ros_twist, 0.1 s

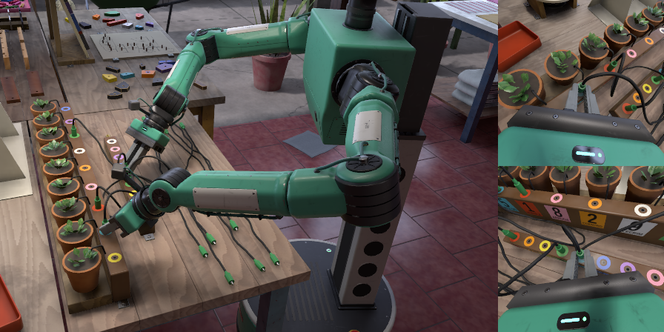R 642 131 60, 50 51 -70, 71 -70 1, 13. L 645 424 96, 67 -29 -69, -41 -91 -2, 12. Camera 465 1272 803, -11 -84 -54, -99 8 8

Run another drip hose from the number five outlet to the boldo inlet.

right_twist: {linear: {x: 0.000, y: 0.000, z: 0.000}, angular: {x: 0.00, y: 0.00, z: 0.00}}
right_gripper: {position: 0.000}
left_twist: {linear: {x: 0.001, y: 0.000, z: 0.001}, angular: {x: 0.01, y: 0.08, z: -0.07}}
left_gripper: {position: 0.000}
